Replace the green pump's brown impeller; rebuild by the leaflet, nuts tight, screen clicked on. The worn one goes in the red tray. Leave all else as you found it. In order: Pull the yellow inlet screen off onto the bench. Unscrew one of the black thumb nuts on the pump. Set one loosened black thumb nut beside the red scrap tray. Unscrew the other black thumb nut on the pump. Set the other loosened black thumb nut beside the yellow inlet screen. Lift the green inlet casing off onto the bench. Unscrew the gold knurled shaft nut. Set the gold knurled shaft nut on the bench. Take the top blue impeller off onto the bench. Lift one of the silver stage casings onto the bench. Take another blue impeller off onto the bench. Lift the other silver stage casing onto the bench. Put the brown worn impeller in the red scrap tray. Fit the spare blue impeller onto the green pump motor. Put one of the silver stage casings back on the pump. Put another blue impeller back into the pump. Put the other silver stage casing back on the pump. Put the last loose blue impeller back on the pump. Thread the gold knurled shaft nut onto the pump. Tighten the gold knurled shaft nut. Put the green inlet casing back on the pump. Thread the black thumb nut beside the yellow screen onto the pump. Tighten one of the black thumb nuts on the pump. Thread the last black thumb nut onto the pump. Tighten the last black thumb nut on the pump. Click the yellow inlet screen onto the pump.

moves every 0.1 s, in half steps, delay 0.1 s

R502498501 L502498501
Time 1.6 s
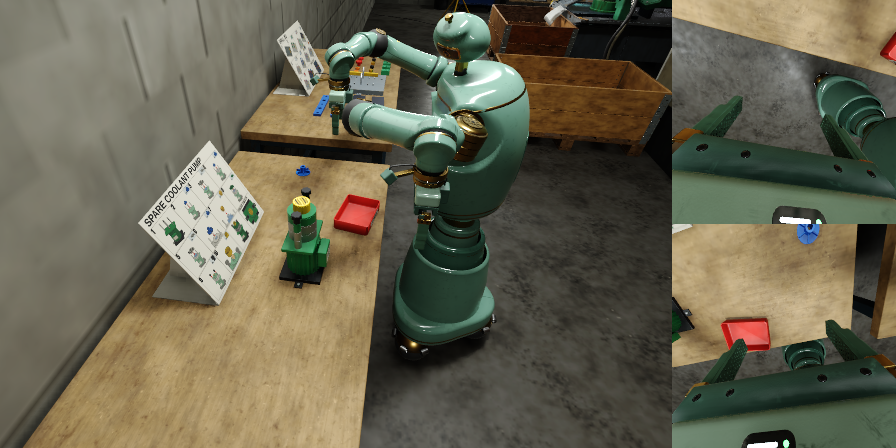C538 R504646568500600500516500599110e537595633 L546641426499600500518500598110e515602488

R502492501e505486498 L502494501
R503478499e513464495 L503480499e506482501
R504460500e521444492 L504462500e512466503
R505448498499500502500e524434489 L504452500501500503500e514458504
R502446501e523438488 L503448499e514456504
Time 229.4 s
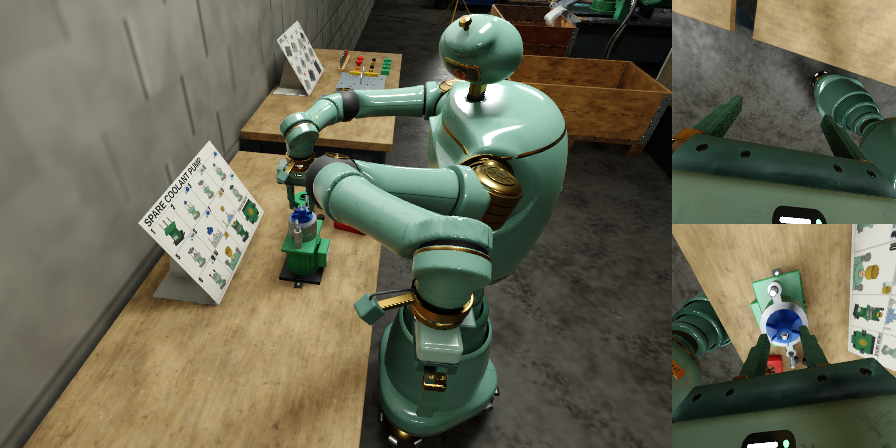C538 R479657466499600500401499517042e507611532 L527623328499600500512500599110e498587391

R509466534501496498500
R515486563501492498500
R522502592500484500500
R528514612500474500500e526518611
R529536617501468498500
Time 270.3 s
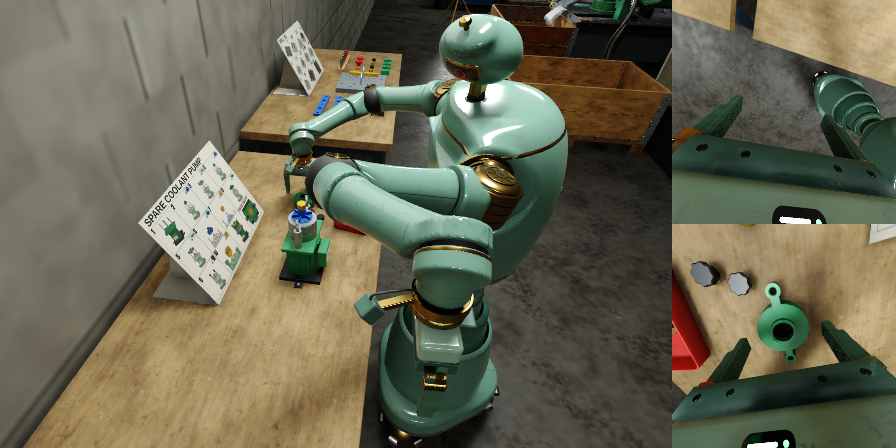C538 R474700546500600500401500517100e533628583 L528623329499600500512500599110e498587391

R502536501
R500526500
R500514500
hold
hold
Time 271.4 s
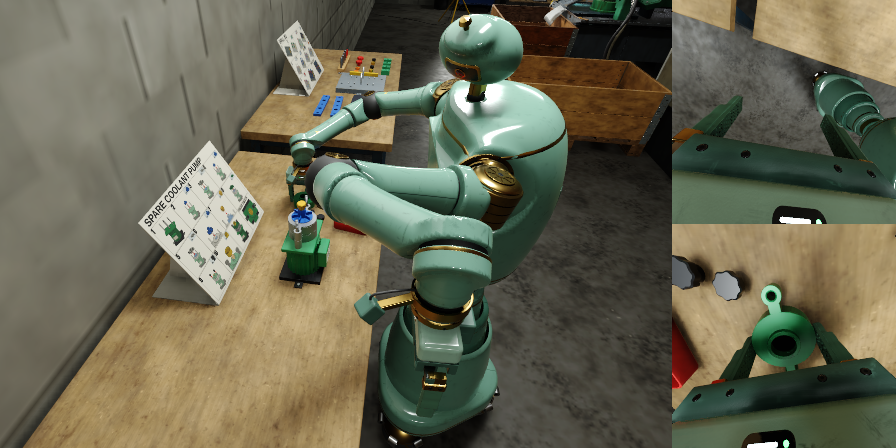C538 R474709546500600500401500516077e533632581 L528623329499600500512500599110e498587391

R501500498500500500490
R500500500500500500490
R500492500
R500482500
R500464500
R503446499
R503428488
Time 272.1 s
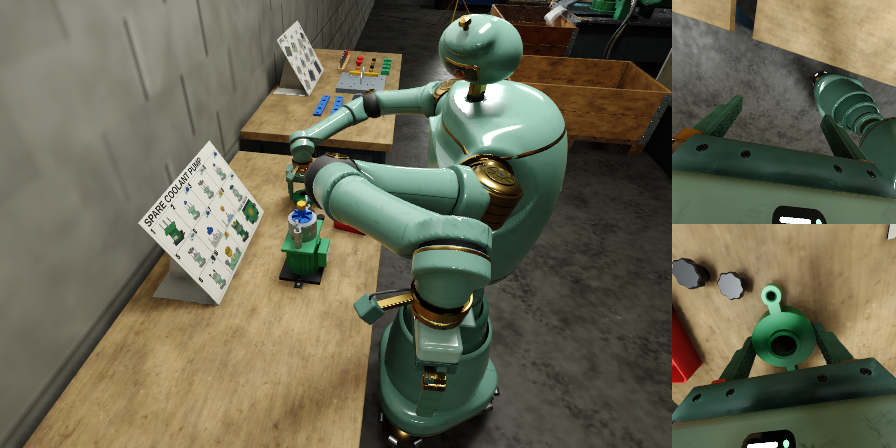C538 R474705546500600500401500516078e533630582 L527623329499600500512500599110e498587391

R502414470
R502406449
R505404432
R506402424
R505402422
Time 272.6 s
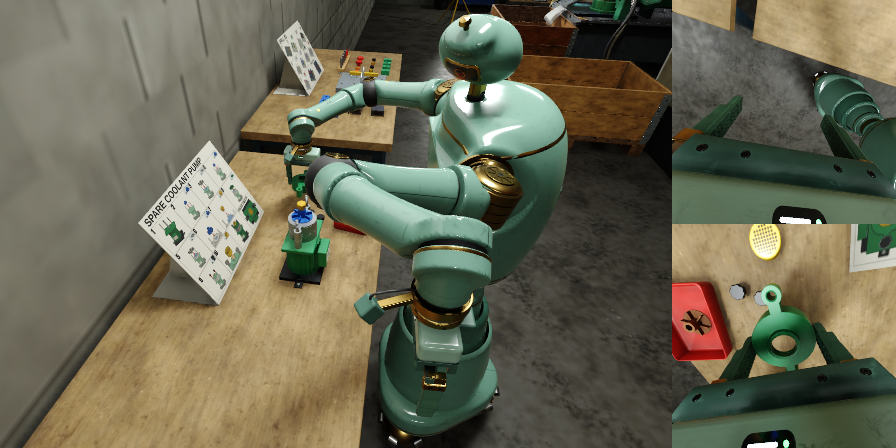C538 R475682536500600500401500516078e530620582 L527623329499600500512500599110e498587391

R505402422
R505400422
R505404417
R506410415
R506428405
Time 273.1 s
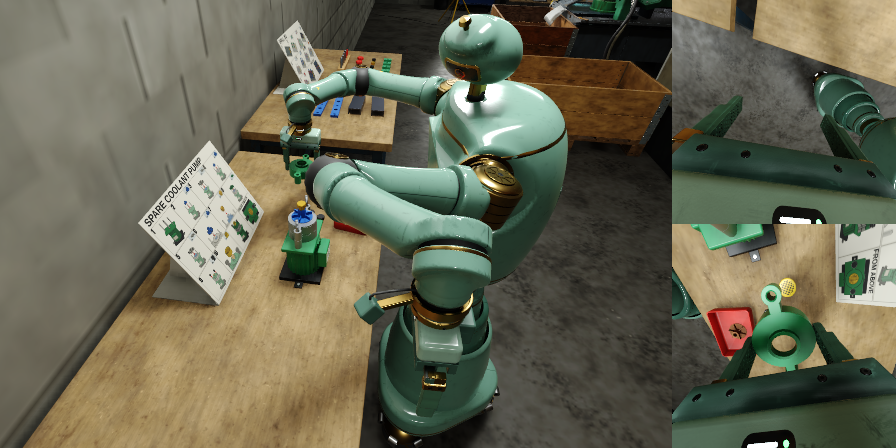C538 R476656514500600501401500516078e520607572 L527623329499600500512500599110e498587391

R507454392
R506478383
R508496379
R508506384
R507508397
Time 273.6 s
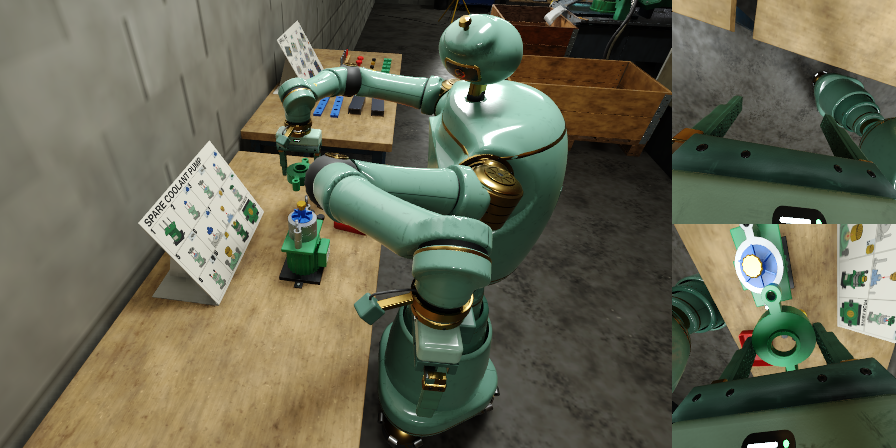C538 R477645485501600501401501516078e509600548 L527623328499600500512500599110e498587391

R504506419
R503504447
R503502473497502501500
R502500490
hold
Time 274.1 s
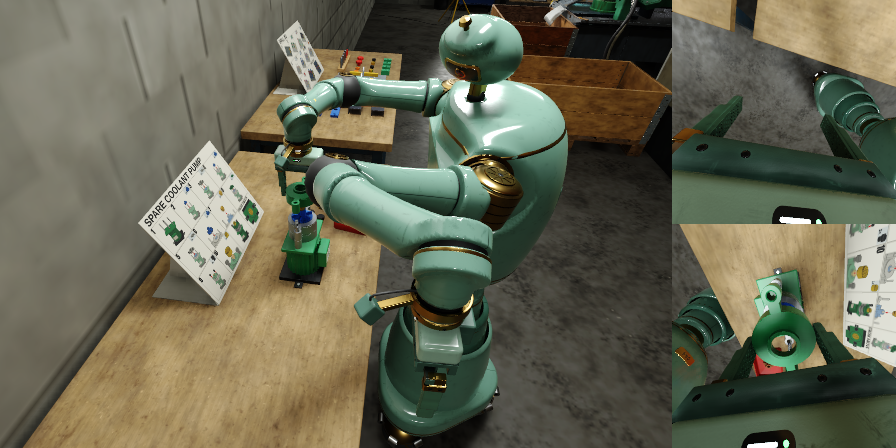C538 R478647466500600500401500516078e507601532 L527623328499600500512500599110e498587391

hold
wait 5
R501498503
hold
hold
hold
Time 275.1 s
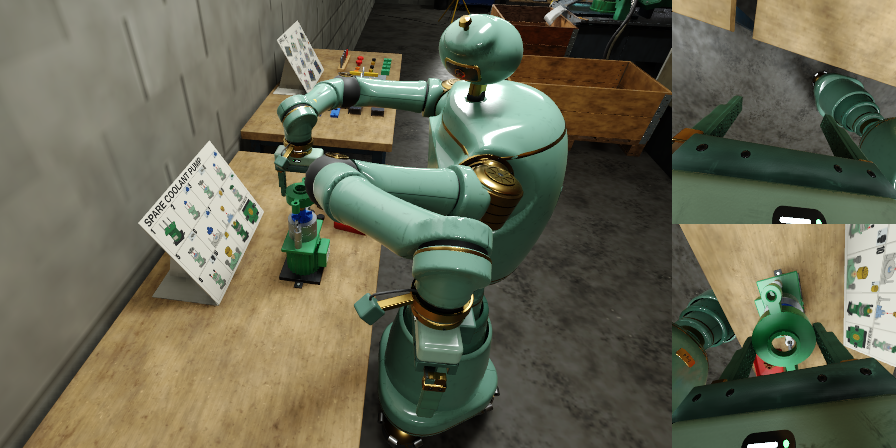C538 R478647466500600500401500517078e507601532 L527623328499600500512500599110e498587391

R503512499
R503526499502498501500
R502530501
R500526500499500502500
R500520500
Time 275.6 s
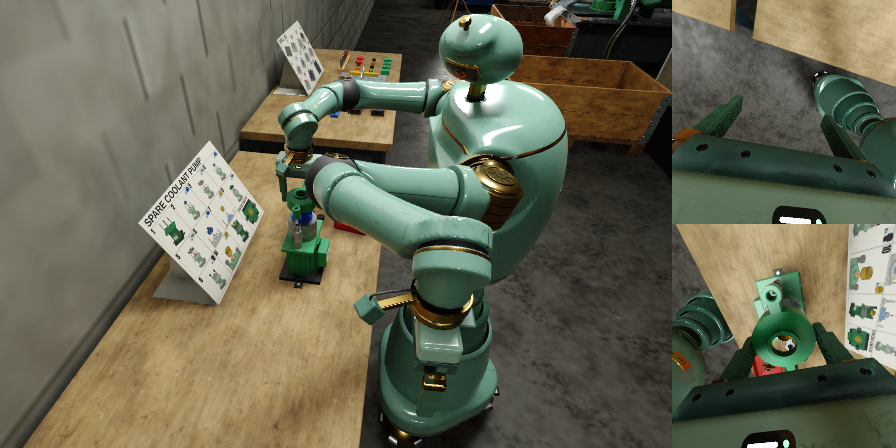C538 R479651465500600501401500516078e507604532 L527623328499600500512500599110e498587391

R502514501
R502508501
hold
hold
hold
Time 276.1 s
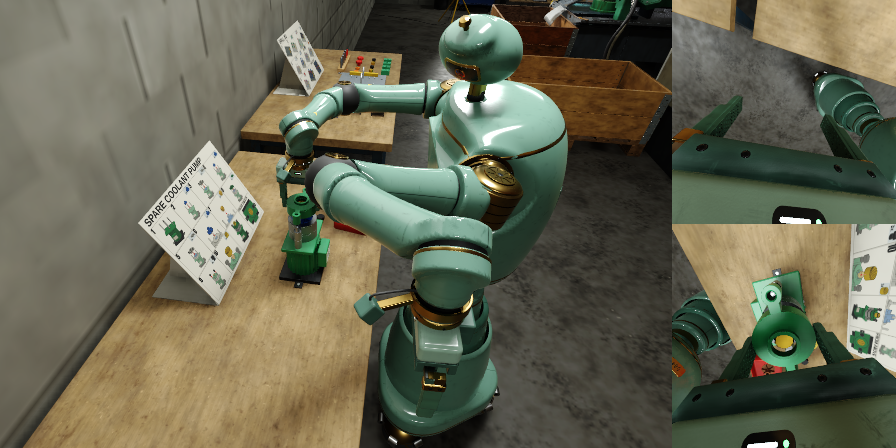C538 R478655466500600500401500516078e507607532 L527623328499600500512500599110e498587391

R502508501
R500518500
R500524500
R502526501
R502522501
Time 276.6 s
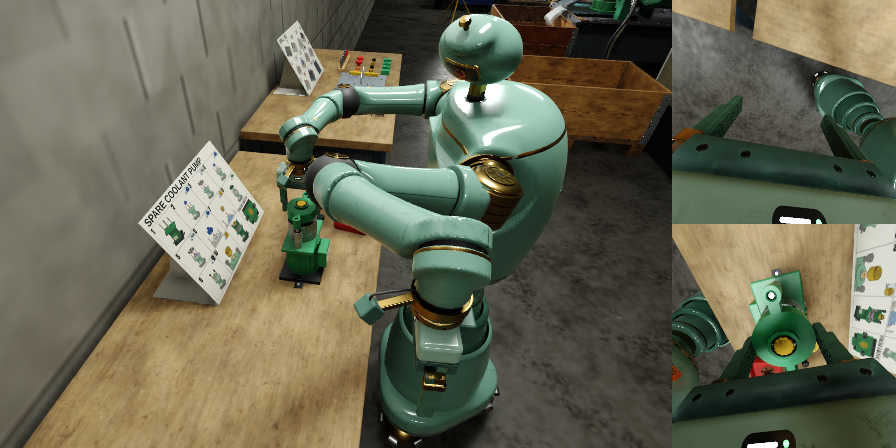C538 R478660466500600500401500516078e507609532 L527623329499600500512500599110e498587391

R502514501
R503506499
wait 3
R502500501
R502500501500500500522
hold
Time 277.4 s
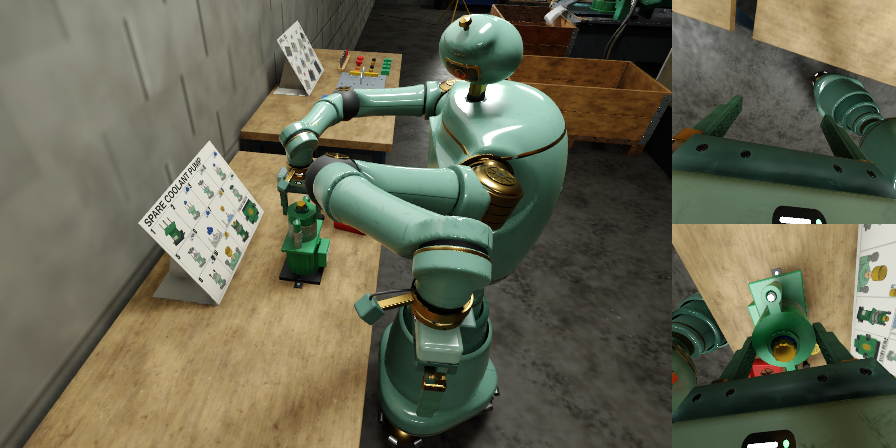C538 R479662466500600500401500516078e507611532 L527623328499600500512500599110e498587391

hold
hold
hold
hold
R502486501
R502470501
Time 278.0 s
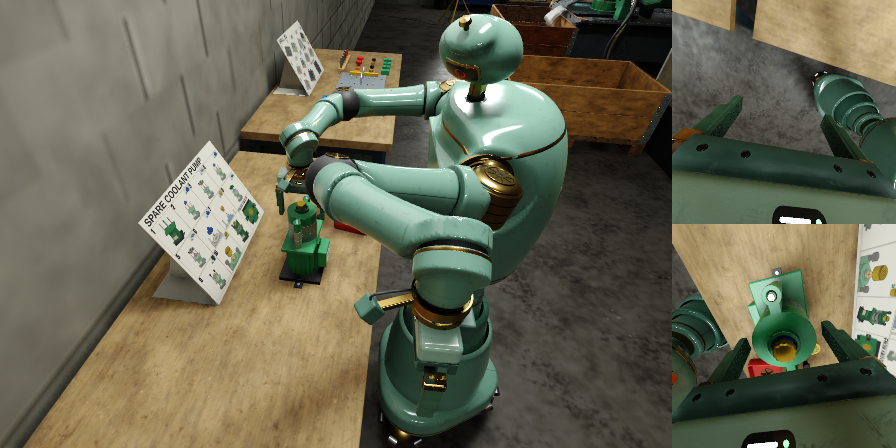C538 R479662466500600500401500516100e507611532 L527623328499600500512500599110e498587391

R500452500
R501440503
R502444516500498500500
R502454536500496500460
R503474569500488500460e507492564
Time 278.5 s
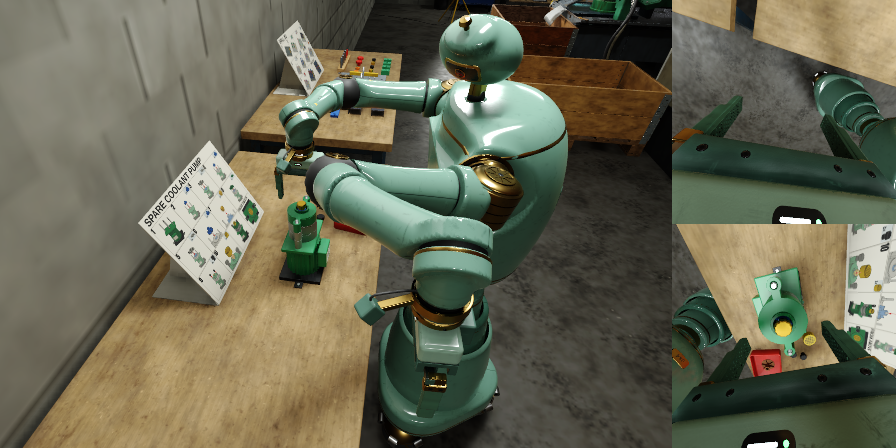C538 R479649468500600500401500515097e507603533 L528623328499600500512500599110e498587391

R505496596500480500460
R506524609500474500500
R505546611501468498500
R506572598501462498500
R504590582501460498500
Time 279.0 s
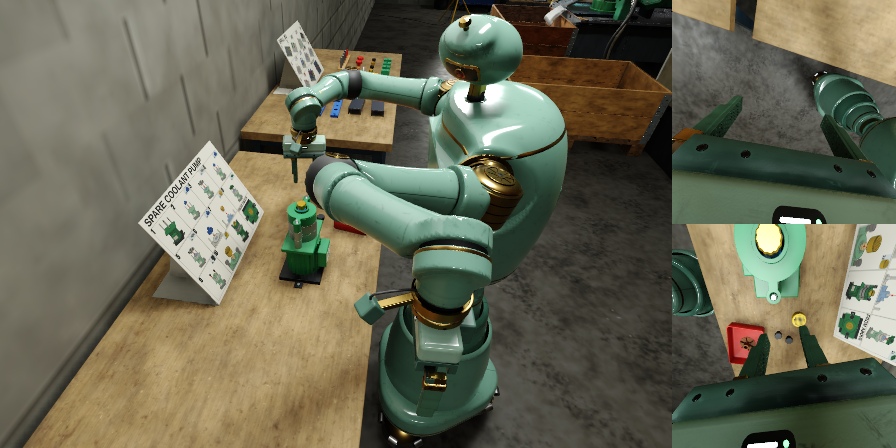C538 R480654494500600500400500491042e512604557 L528623329499600501512500599110e498587391

R503600575502458501500
R504602573502460501500
R505602574500462500500
R504598573500464500500
R504590567502472501500
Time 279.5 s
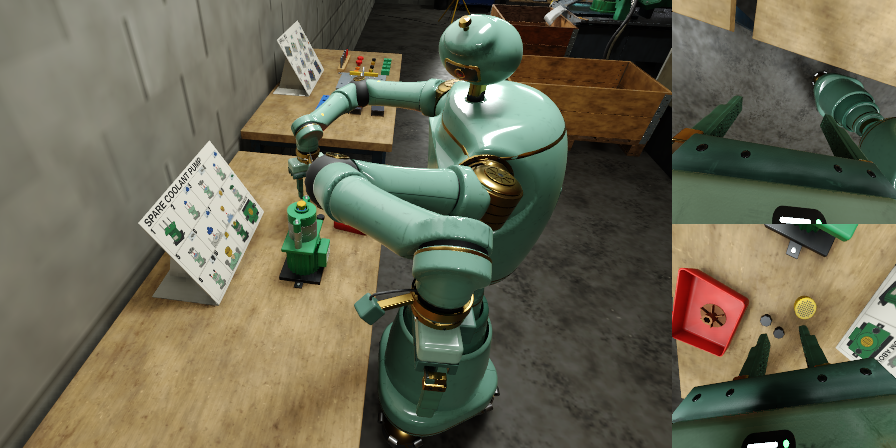C538 R481682515500600499411500455042e521617573 L528623329499600500512500599110e498587391

R504580558502478501500
R503558538500486500500
R502536520500494500500
R501516509
hold
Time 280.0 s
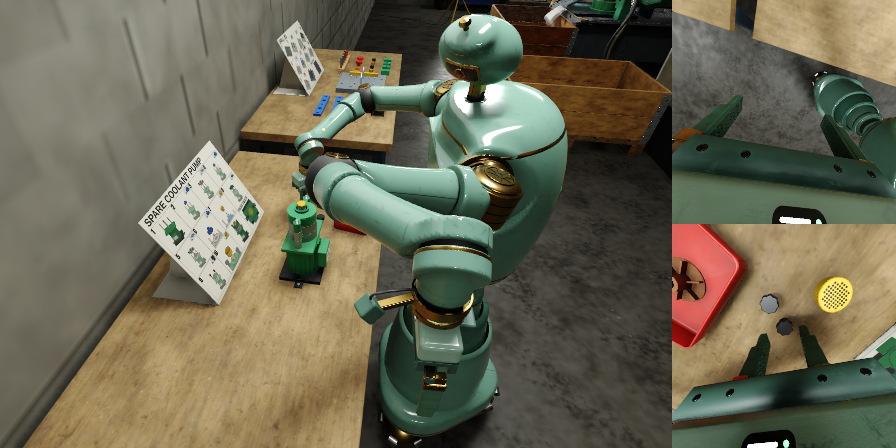C538 R481698526500600500419500442042e528625579 L528623329499600500512500599110e498587391

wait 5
R501498498
hold
hold
hold
R500508500
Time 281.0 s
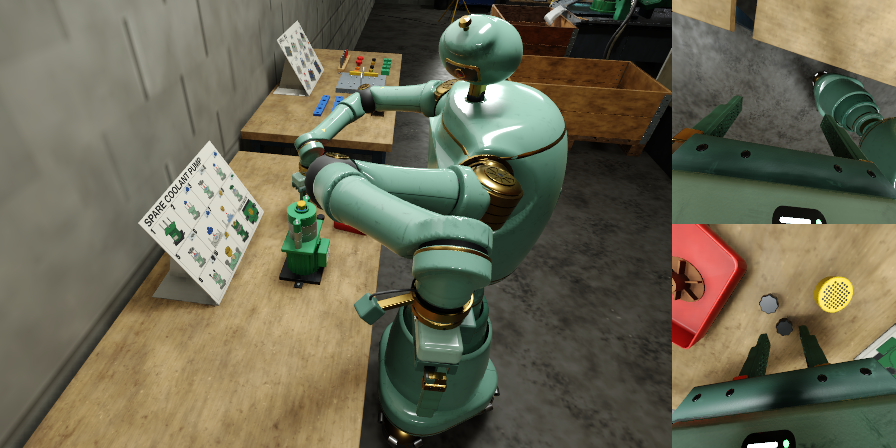C538 R481698526500600500419500442042e528625579 L528623329499600500512500599110e498587391

R500518500
R500532500
R499538502
R500532500
R502522501
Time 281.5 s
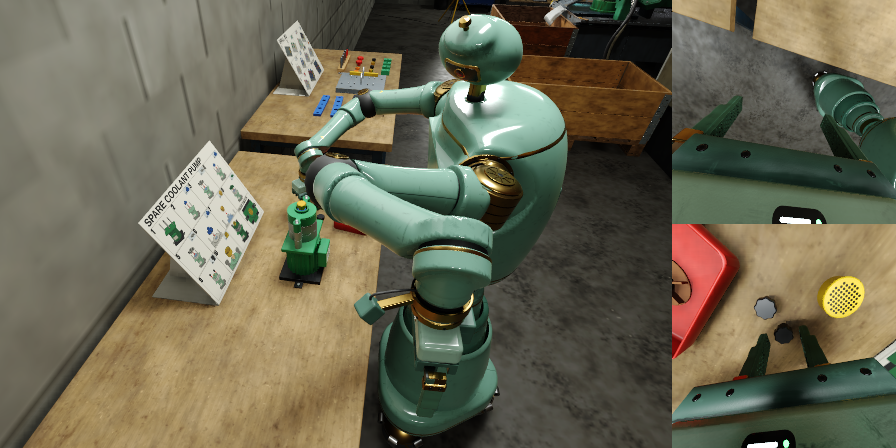C538 R481705526500600500419500442042e528628577 L527623329499600500512500599110e498587391

R500510500499498502500
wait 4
R502500501500500500460
R502500501500500500460
R501500498500500500460
hold
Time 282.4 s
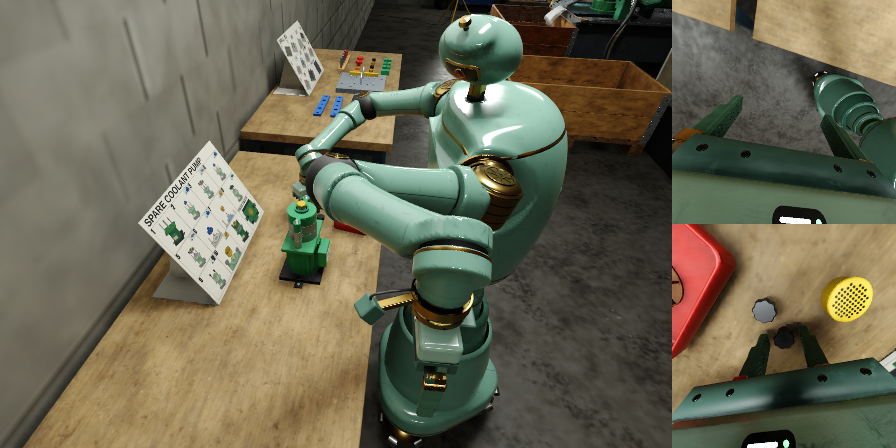C538 R481708526500600500419500441042e528630577 L528623329499600500512500599110e498587391

hold
R502498501500500500474
hold
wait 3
R500492500
R500482500
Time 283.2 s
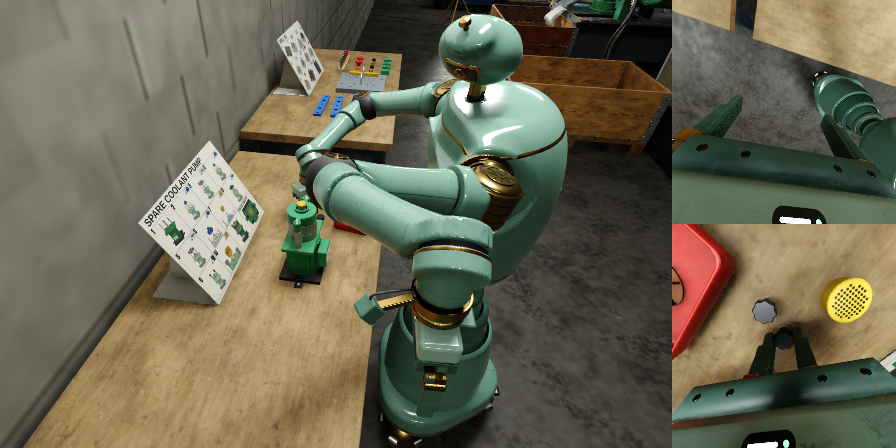C538 R481707526500600500419500441025e528630577 L528623329499600500512500599110e498587391

R500464500500498500500
R501446498500494500500
R499428491500472500500
R499414476500440500500
R499410462501418498500
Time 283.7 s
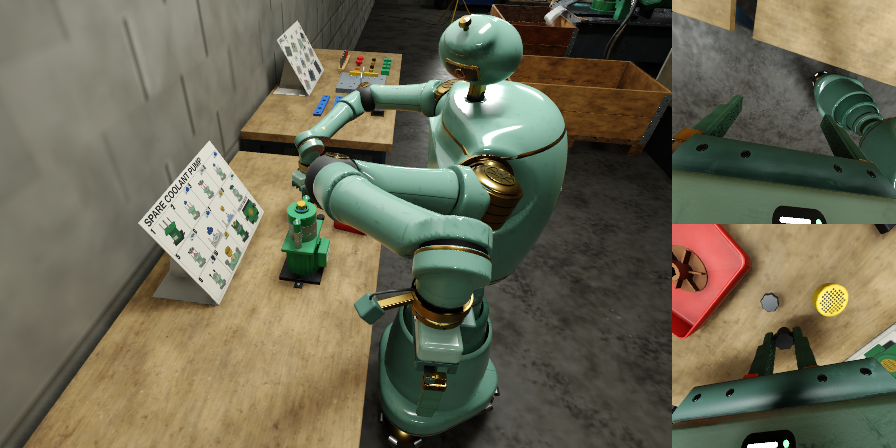C538 R481693524499600500429499429025e527624579 L528623329499600500512500599110e498587391

R499418456501408498500
R498426458500406500500
R499432461500406500500
R499438462500406500500
R498440464500406500500
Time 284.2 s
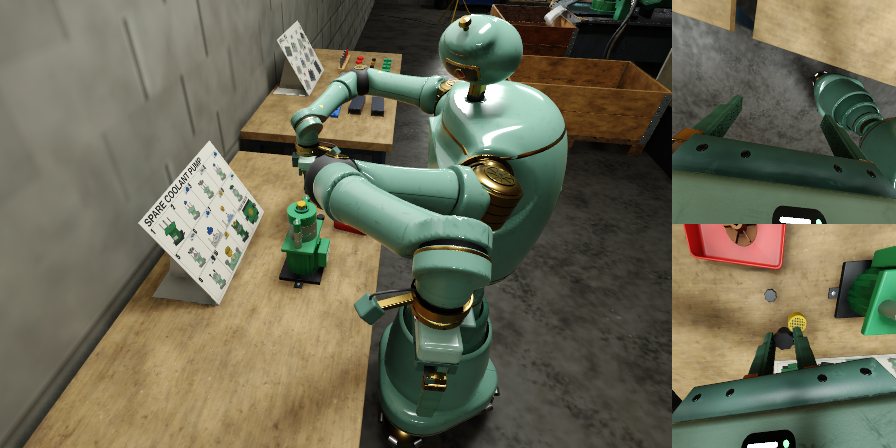C538 R480673513500600500509500400025e521608574 L528623329499600500512500599110e498587391

R499442467500404500500
R499442467500404500500
R499444467500406500500
R499446467500406500500
R499450462500406500500
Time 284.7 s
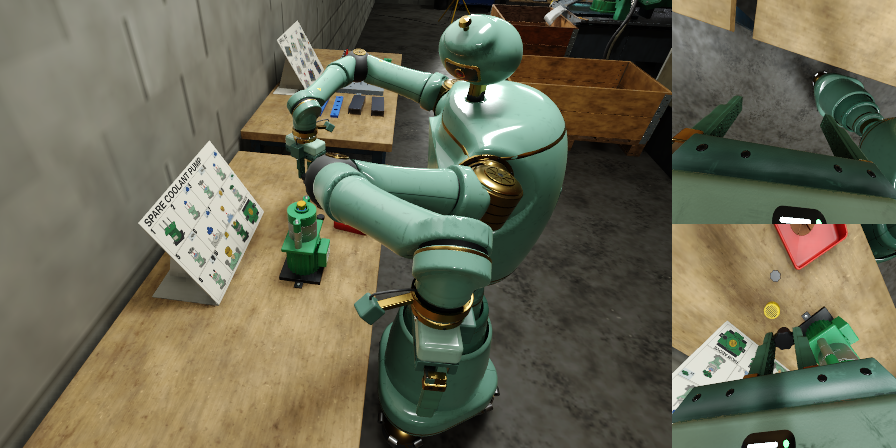C538 R479657504500600500584500445025e518595567 L528623329499600500512500599110e498587391

R499454456500406500500
R497462451500406500500
R498470445500406500500
R497480440500404500500
R497490436499404502500
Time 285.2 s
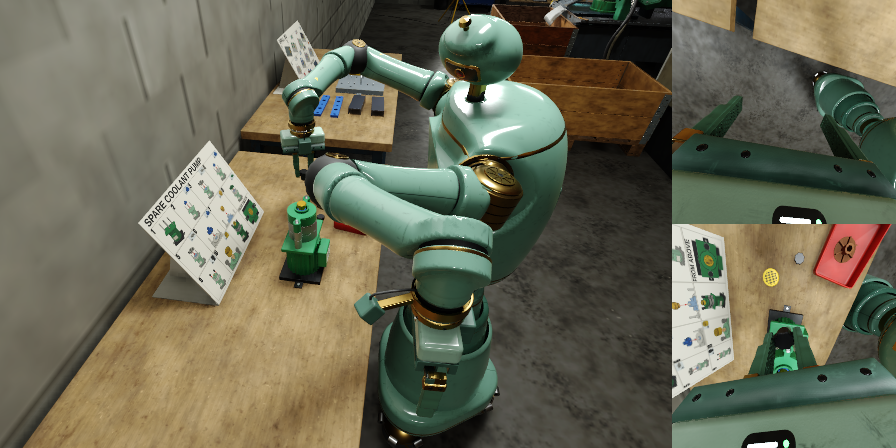C538 R479647491501600500595499531025e514585555 L528623329499600500512500599110e498587391

R496496433499406502500
R495498430500406500500
R495498424500406500500
R497498420499406502500
R497498416499410502500
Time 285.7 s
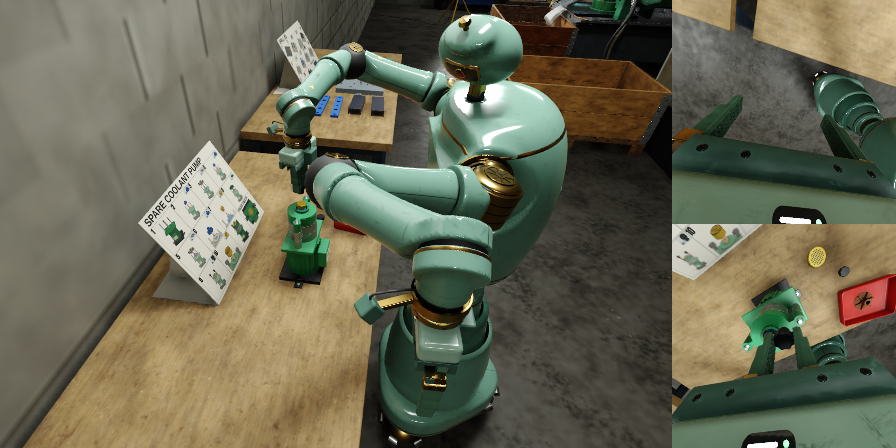C538 R477646471501600500534499594025e511583537 L527623329499600500512500599110e498587391

R496500413500416500500
R495500424499432502500
R499500447499458502500
R499498471499478502500
hold
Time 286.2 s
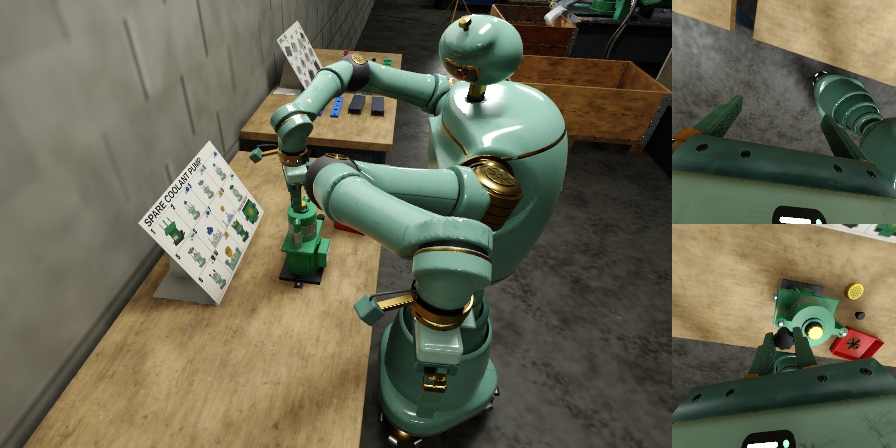C538 R476646452500600501475499597025e511584516 L527623328499600500512500599110e498587391

hold
R502500501
hold
hold
hold
R500508500
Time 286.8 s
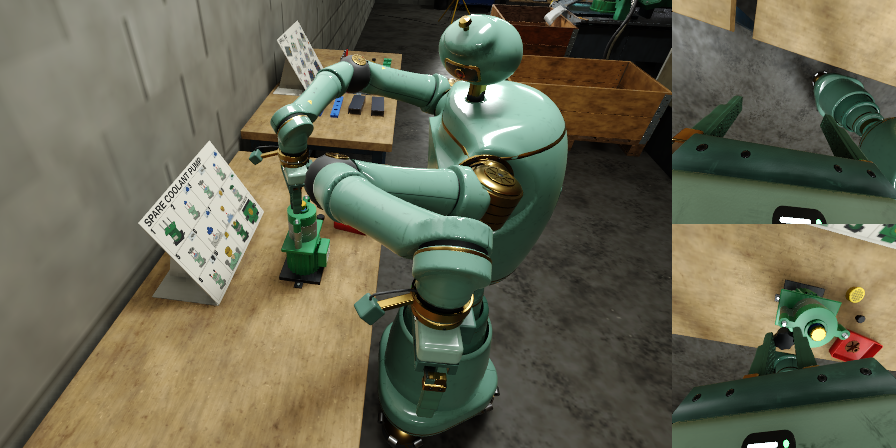C538 R476646452500600500473500596025e511584515 L528623328499600500512500599110e498587391

R500520500
R499528502
R499528502
R500522500
R502514501
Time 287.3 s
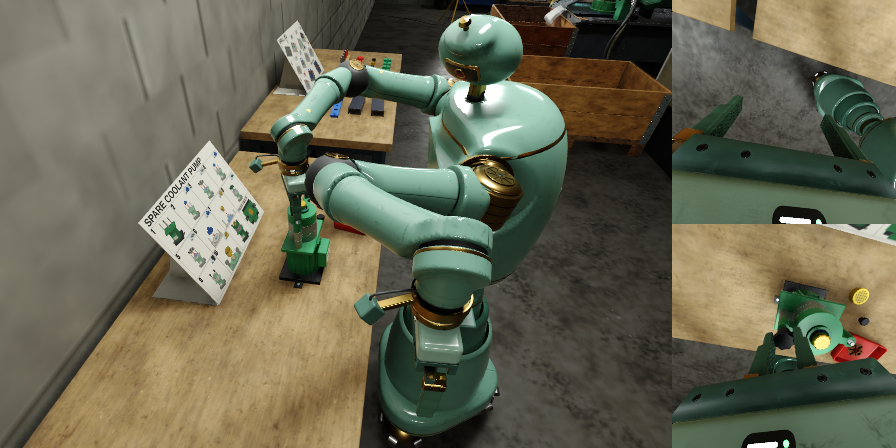C538 R476652452500600500473500596025e510587515 L527623328499600500512500599110e498587391

R502506501
hold
R500502500498500499500
hold
R500504500498504499500
R500504500498524499500
R500504500498548499500
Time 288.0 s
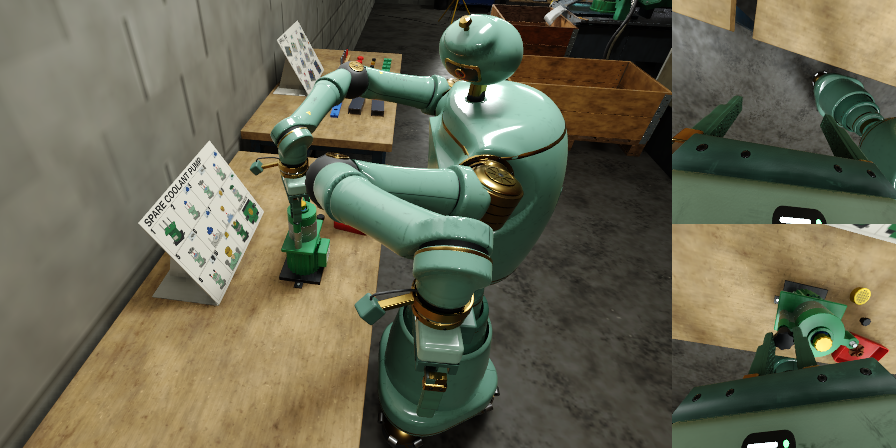C538 R476653452500600500474500596025e510588515 L528623328499600500512500599110e498587391

R500504500498578499500
R500502500498600499500
R500502500498610499500
R500502500497612501500
R500502500497614501500e495514507
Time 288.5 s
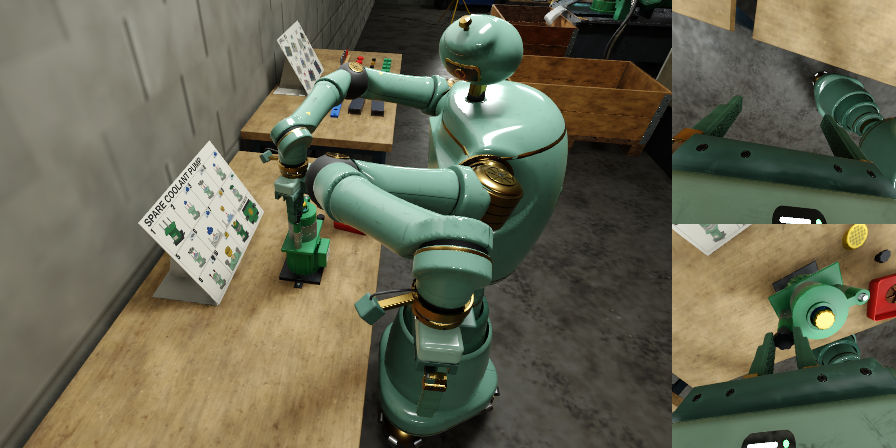C538 R476653452500600501547499588025e510589515 L528623329499600500512500599110e498587391

R501502498497614501500
R501502498497614501500
R499502497497612501500
R498502499497612501500
R498502499499612502500
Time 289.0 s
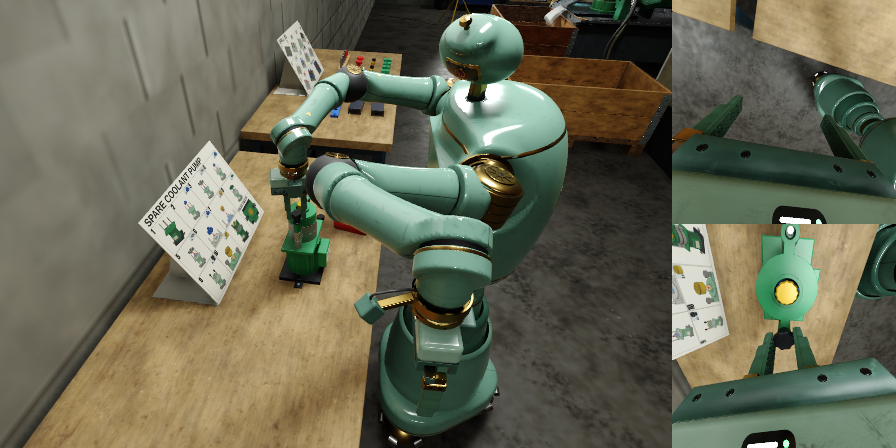C538 R476653452501600501600499502025e509591516 L528623329499600500512500599110e498587391

R498502499499614502500
R498502499499614502500
R498502499499614502500e496520505
R498502499499612502500
R498502499499612502500
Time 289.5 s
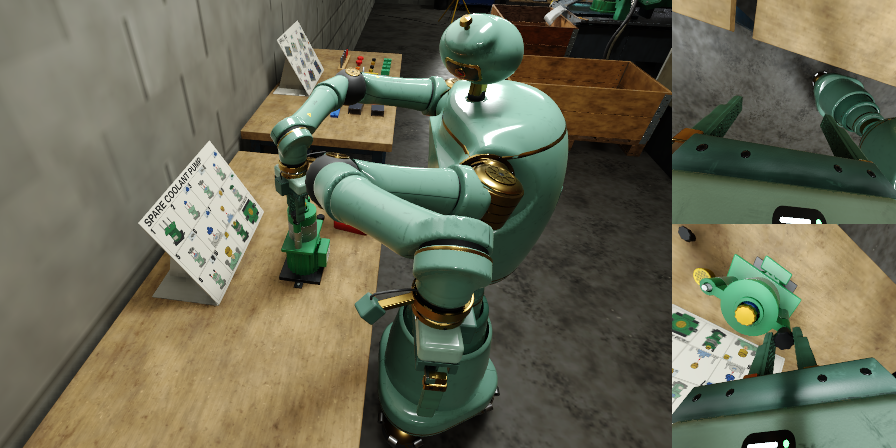C538 R476653452501600500550500414025e509594517 L528623329499600500512500599110e498587391

R497502501499614502500
R497502501499614502500
R497502501499614502500
R497502501502612501500
R497502501500612500500
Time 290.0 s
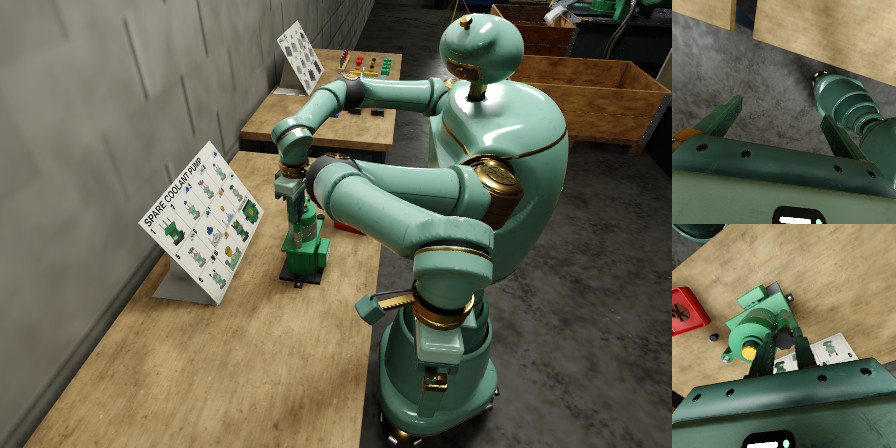C538 R476653452500600500449500414025e508597517 L528623328499600500512500599110e498587391

R497502501499614502500
R497502501500614500500
R499500502500614500500
R499498502500612500500
R499496502500612500500e499522497
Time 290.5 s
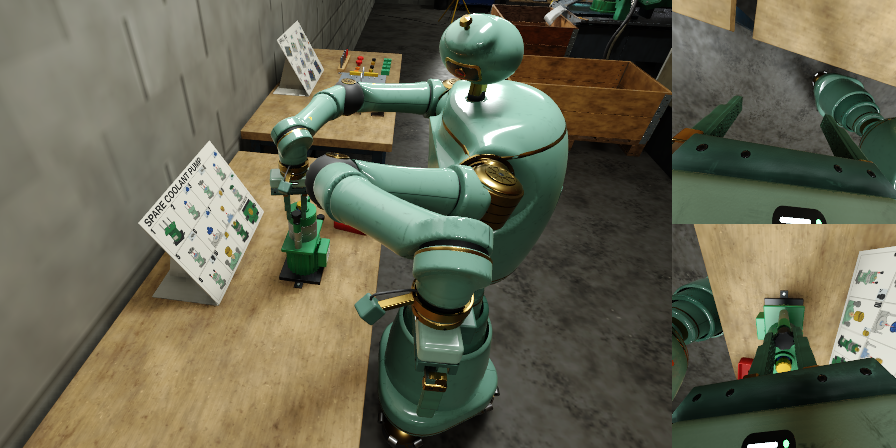C538 R476653452500600500400500502025e508600517 L528623328499600500512500599110e498587391

R499496502500608500500
R501494503500590500500
R501492503500564500500e499514497
R501492503500534500500e500512500
hold
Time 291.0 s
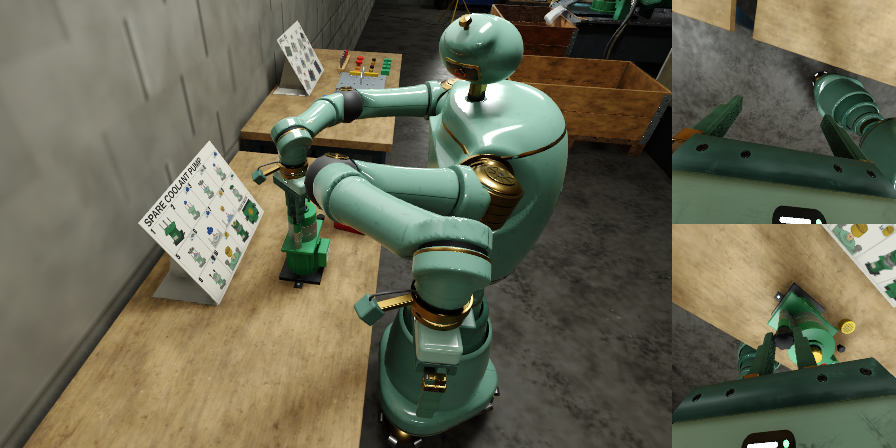C538 R476653452500600500438500578025e508606517 L527623328499600501512500599110e498587391

hold
hold
R501492503500500500513
hold
hold
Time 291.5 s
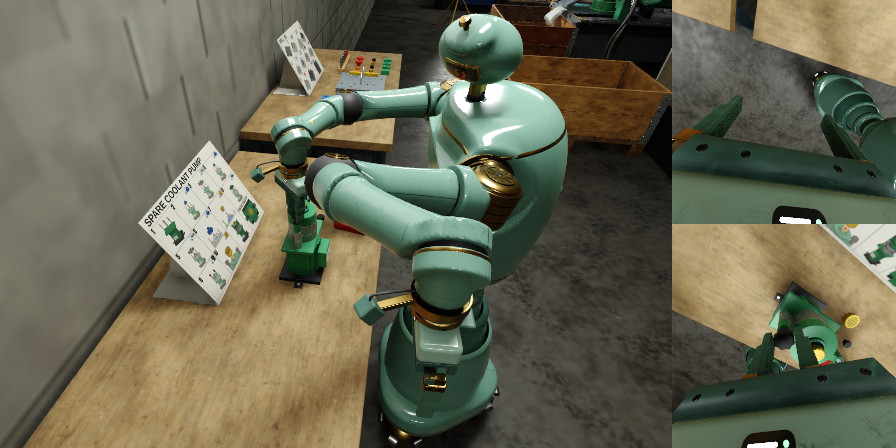C538 R476653452500600500443500582038e508607517 L527623328499600500512500599110e498587391

hold
R501500498500478500500
R501500498500444500500
R502500501500414500500
R502498501500396500500
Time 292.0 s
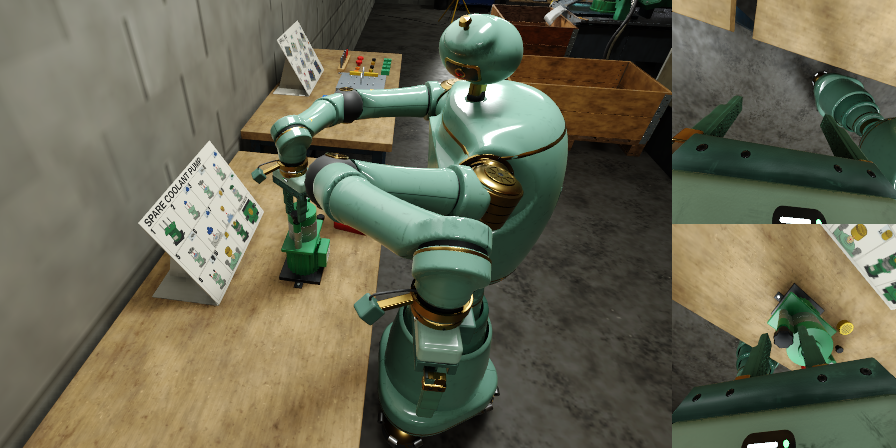C538 R476652452500600500427500569038e508605517 L527623328499600500512500599110e498587391

R500498500502386501500
R500500500500382500500
R502498501500382500500
R501498503500382500500
R500498500500382500500
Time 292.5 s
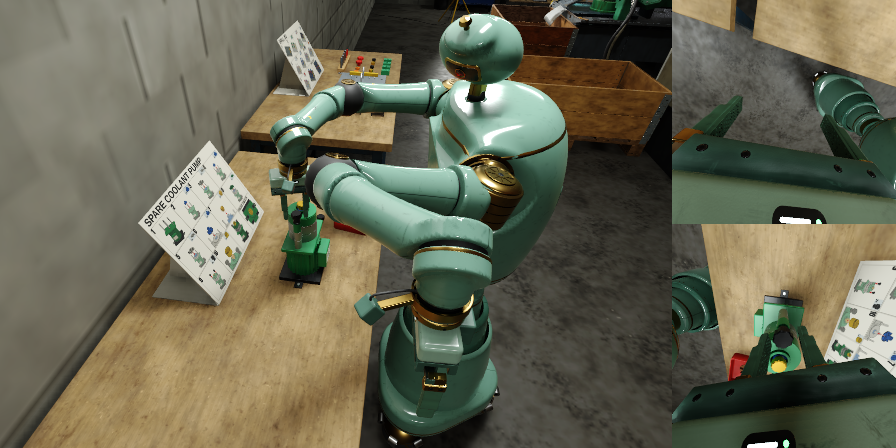C538 R476653452500600500405500470038e508600517 L528623328499600500512500599110e498587391

R500500500500382500500
R502500501500382500500
R502498501500382500500e501494503
R500498500499382502500
R500500500499382502500
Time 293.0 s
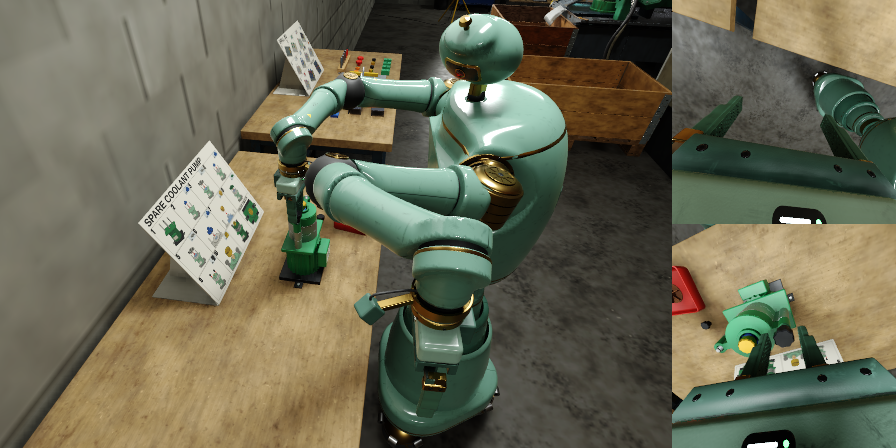C538 R476653452500600500486500401038e508596517 L528623328499600500512500599110e498587391

R502500501500382500500
R503498499500382500500
R501498498500382500500
R500500500500382500500
R502500501500382500500
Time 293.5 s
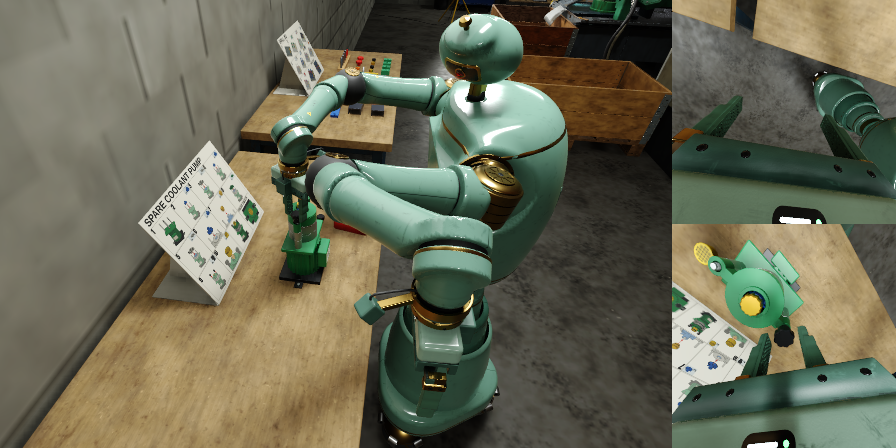C538 R476653452500600500583500444038e509593516 L528623328499600500512500599110e498587391

R502498501500382500500
R502498501500382500500
R500500500500382500500
R500500500502382501500
R500498500500382500500
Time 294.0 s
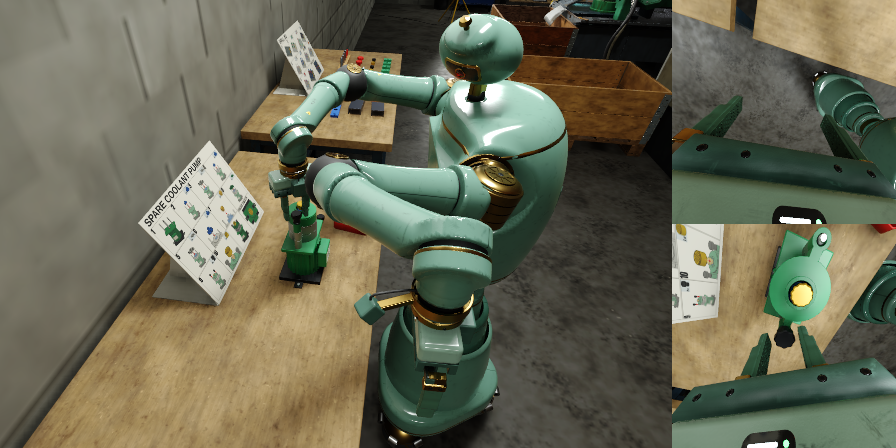C538 R476653452500600500586500550038e509590516 L528623328499600500512500599110e498587391

R502498501500382500500
R502500501500382500500
R502500501500396500500
R500498500500420500500
R500498500500448500462
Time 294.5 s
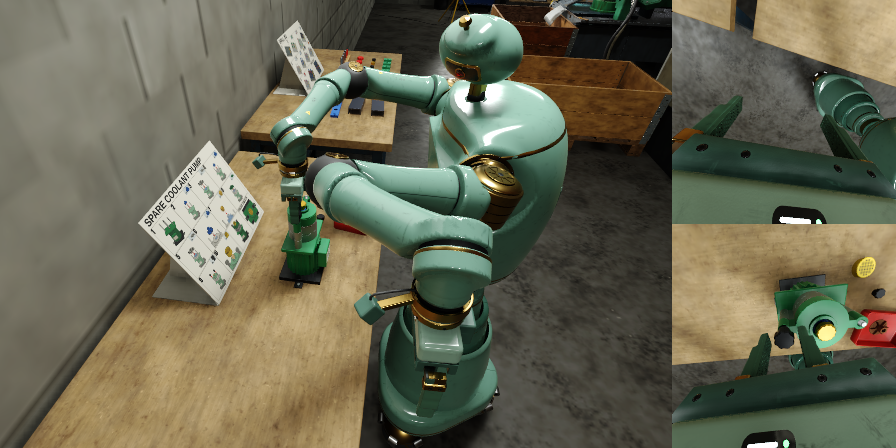C538 R476653452501600500496500600038e510588515 L528623328499600500512500599110e498587391

R502500501500478500500
hold
hold
R502500501500520500500
R502500501500554500500e496512500
